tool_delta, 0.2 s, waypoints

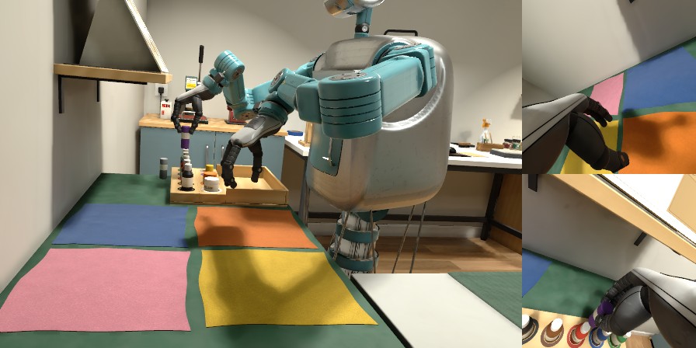R -208 151 1152, -4 98 -18, -98 0 21, 17, tips 15 28 124, 21 61 126, 4 60 125. L -20 202 820, 0 100 0, 67 0 74, 60, tips 15 -10 124, 21 -85 125, 4 -84 125. Base. Camera 1131, 2 22 97, 100 -9 0

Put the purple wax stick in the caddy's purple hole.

R461481494501499500485t501508498i500494498m500498499 L500500500500500500501t500500500i500500500m500500500 B500500500
